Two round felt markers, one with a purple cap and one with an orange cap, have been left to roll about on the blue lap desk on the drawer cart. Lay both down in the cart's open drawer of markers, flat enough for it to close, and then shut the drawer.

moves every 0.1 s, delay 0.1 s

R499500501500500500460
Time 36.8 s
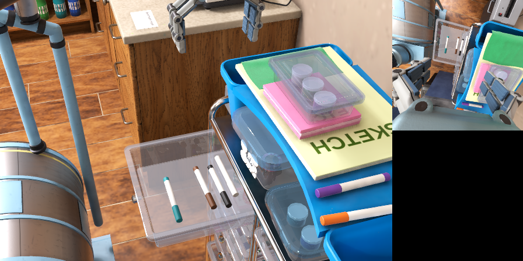C542 R505613434500600500596500529120

R506500495500495500460
R516500486500488500460
R523501480500484500460
R524501478500482500464
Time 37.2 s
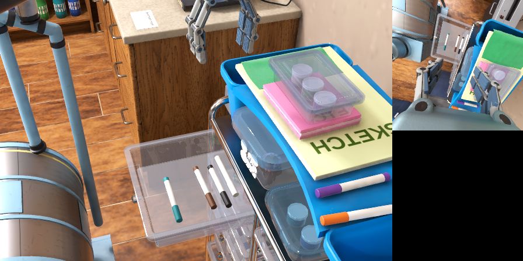C542 R511613428500600501591500542065

R524501477499482500500
R525501477499482500500
R525502478500481499500
R525502478500481499500
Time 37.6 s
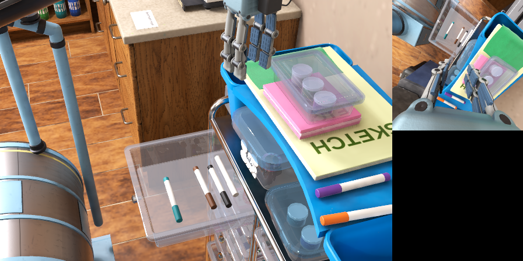C542 R522614418500600501575499566044

R524501478499482500500
R525501477499482500500
R525501477499482499500
R525502478499481499500
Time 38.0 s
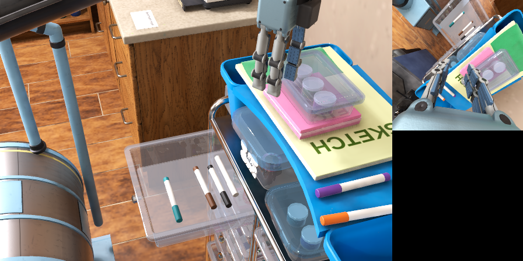C542 R533614408500600501555500584044

R525502478500481500500
R525503477500482500500
R524504477499482499500
R524506479499482499500
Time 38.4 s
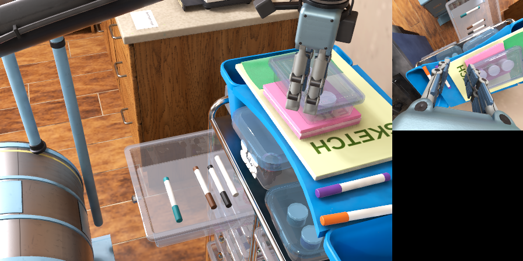C542 R543616397500600501529499596044

R524508479499482500500
R524510479499481500500
R523512479500481500500
R523514479500482499500
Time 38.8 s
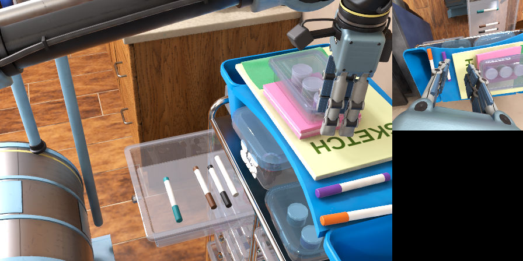C542 R554620388499600501501499600044

R522516480500482499500
R520518482499482500500
R517518485499485500500
R513515489499490499500
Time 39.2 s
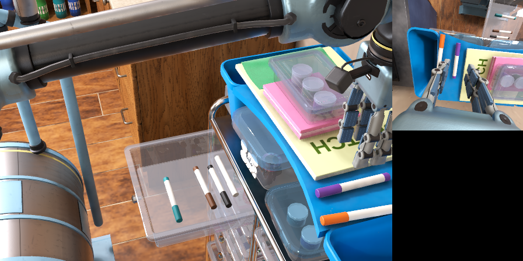C542 R563628379500600500476500597044

R508510493500495499500
R504504497
hold
hold
